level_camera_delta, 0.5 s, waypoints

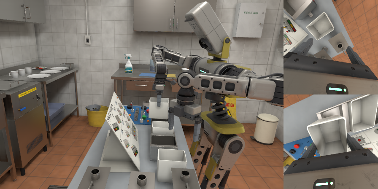R 119 402 1196, 0 100 0, -14 0 -99, 89. L 167 359 709, 0 100 0, 64 0 -77, 110. Base. Camera 607, 1 29 96, 100 -2 0

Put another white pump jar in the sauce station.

R499509477499490500492 L500500500500500500500 B500500500
